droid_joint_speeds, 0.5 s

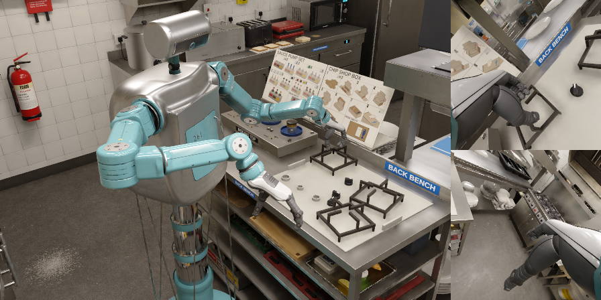R joints 106 63 -104 115 -115 65 -121, 491 -283 319, 0 0 -100, 100 0 0, 96, tips 15 -12 123, 21 106 124, 4 106 125. L joints 12 40 1 99 12 -85 51, 449 499 141, -1 0 -100, -65 -76 0, 44, tips 15 -18 124, 21 -76 125, 4 -76 125. Torso joints 492. Base. Camera 817 -1127 1006, -43 77 -47, 89 46 -5

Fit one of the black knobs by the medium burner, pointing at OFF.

[0.00, 0.00, 0.00, 0.00, 0.00, 0.00, 0.00, 0.00, 0.000, 0.000, 0.000, 0.000, 0.000, 0.000, 0.000, 0.000, 0.000, 0.42, -0.29, -0.41, -0.69, -0.12, 0.51, -0.23, 0.54, 0.000, 0.000, 0.000, 0.000, 0.000, 0.000, 0.000, 0.000, 0.000, 0.000, 0.000, 0.000, 0.000]
